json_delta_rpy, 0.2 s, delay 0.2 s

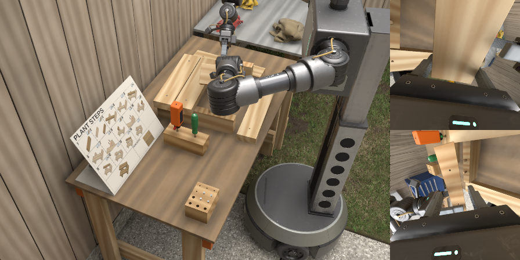R 460 -48 293, -1 71 -70, 0 -70 -71, 60. L 400 0 246, -1 -71 -71, 1 -71 71, 89. Base. Camera 319 1454 1338, 13 -70 -70, -98 -17 0

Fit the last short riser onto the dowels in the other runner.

{"right": {"position": {"x": 0.5, "y": 9.9, "z": -9.8}}, "left": {"grip": 0.66}}
